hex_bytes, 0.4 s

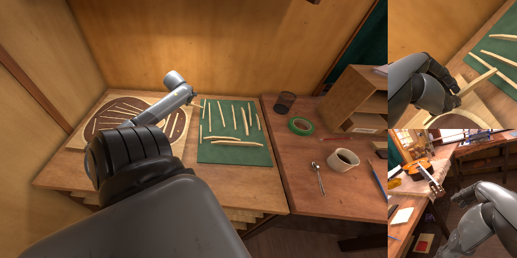R 522 232 -287, 14 65 75, 98 3 -21, 96, tips 17 -13 122, 29 106 123, 6 107 125, -18 107 121. L -34 535 669, -1 100 6, -30 6 -95, 2, tips 17 -38 124, 24 -57 124, 6 -56 125, -13 -42 57. Base. Head 62 48. Camera 1476, 0 75 67, 100 0 0

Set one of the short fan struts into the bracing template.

80080080080080080000080080080080080080080080080080080080024E83A82E8067FC908FFF800800800800800800800800800800800800800800800800800
